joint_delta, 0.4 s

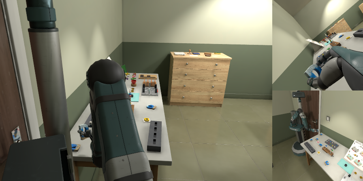R joints -87 38 129 -73 85, 55 588 135, -56 82 -11, 83 56 2, 26, tips 15 18 124, 15 72 125, 6 45 63. Torso joints 574. Base. Camera -58 -260 635, 37 86 -35, 92 -39 2

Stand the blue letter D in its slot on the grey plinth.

R500500500500499485t501519496i502481495m500500500 B500500451
